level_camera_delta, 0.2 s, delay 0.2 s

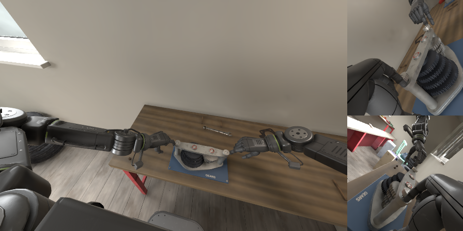R 271 485 232, -32 95 4, -94 -32 14, 33, tips 13 8 105, 12 71 106, 6 37 63, -8 34 55, -18 33 50. L -27 485 266, 29 95 14, -85 32 -41, 32, tips 13 -8 104, 13 -70 106, 6 -37 63, -8 -34 55, -18 -33 50. Base. Camera 1425, 0 72 69, 100 0 0

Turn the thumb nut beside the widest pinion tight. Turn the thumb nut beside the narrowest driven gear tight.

R479500487500500500501t500500500i501500500m500500500r500500500l500500500 L511501520500500500501t500501500i500500500m500500500r500500499l500500500 B500500500
